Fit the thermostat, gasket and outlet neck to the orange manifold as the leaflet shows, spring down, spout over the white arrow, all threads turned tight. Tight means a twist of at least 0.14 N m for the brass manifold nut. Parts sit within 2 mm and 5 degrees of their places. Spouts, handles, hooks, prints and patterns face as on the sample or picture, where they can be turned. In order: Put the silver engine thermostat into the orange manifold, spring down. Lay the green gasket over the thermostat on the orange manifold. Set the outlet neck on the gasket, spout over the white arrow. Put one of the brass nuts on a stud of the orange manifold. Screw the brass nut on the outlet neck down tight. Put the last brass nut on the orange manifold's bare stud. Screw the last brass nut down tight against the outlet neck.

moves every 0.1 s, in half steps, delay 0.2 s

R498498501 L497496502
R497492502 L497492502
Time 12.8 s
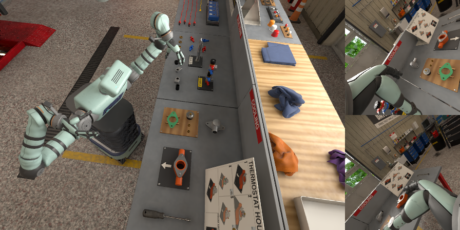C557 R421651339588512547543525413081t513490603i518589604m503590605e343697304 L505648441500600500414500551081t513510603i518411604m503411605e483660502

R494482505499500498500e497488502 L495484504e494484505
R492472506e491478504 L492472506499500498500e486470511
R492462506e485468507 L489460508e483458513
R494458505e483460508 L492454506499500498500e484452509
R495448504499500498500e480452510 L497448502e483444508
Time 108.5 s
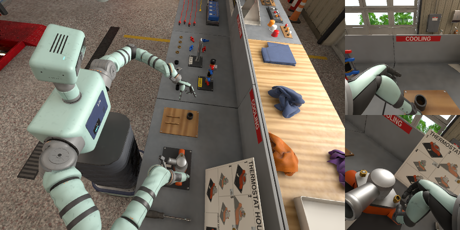C557 R518715302503598520599499489010t515524590i515555591m505537562e455648235 L529696416516572432403500477061t513511603i513411604m505463562e437666481

R476498528
R469498499
R476498463
R496498455
R519500468
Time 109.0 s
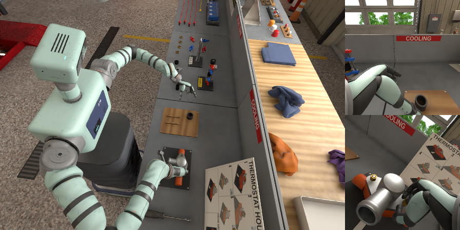C557 R515715307503598520599499489010t515524590i515556592m505537562e458649237 L530697417516572432403500477061t513511603i513411604m505463562e437666481

R528496501i500497499
R521496534i500499500
R497498542
R476498528
R468498497
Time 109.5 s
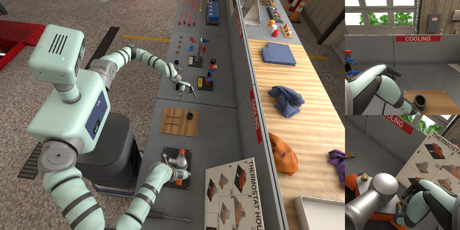C557 R519715306503598520599500489011t513522591i515555591m505537562e458649237 L529696416516572432403500477061t513511603i513411604m505463562e437666481

R476498463
R499498456
R520500467
R527496499
R519496535e533504530
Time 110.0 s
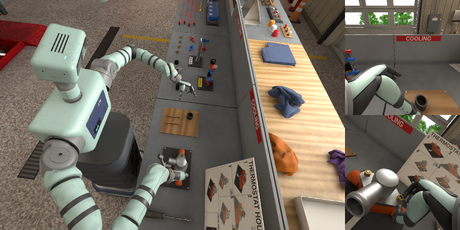C557 R516715302503598520599499489010t515524590i515556592m505537562e455648235 L530697417516572432403500476061t513511603i513411604m505463562e437666481

R498498544e529502525
R476498528
R468498497
R476496463
R497498457
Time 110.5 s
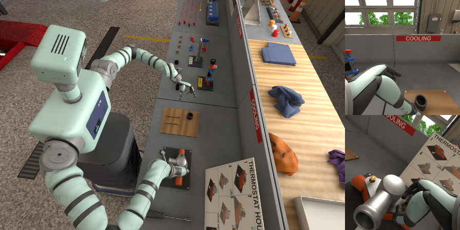C557 R516715308503598520599499489010t515524591i515555592m505537562e459649238 L530697417516572432403500477061t513511603i513411604m505463562e437666481

R520500467
R527498499
R519498535
R498498544
R476498528
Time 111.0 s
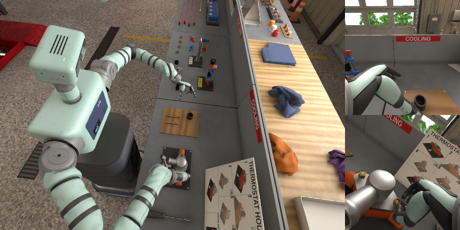C557 R519715303503598520599500489011t513523591i515555592m505537562e457648236 L529696416516572432403500477061t513511603i513411604m505463562e437666481

R468498497
R476496463
R497498457
R520500467
R527496499
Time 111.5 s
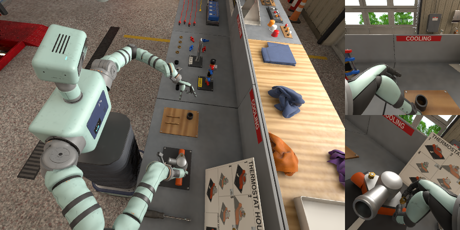C557 R515715304503598520599499489011t515524590i515558593m505537562e457648236 L530697417516572432403500476061t513511603i513411604m505463562e437666481

R519496535
R498498544
R476498528
R469498496
R476498463
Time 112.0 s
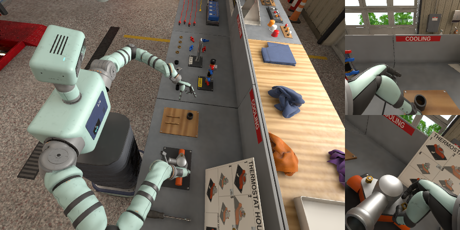C557 R518715308503598520599499489010t514523591i515555592m505537562e460649239 L530697416516572432403500477061t513511603i513411604m505463562e437666481

R496498455
R520500467
R528496501
R519496535
R497498542e528502527
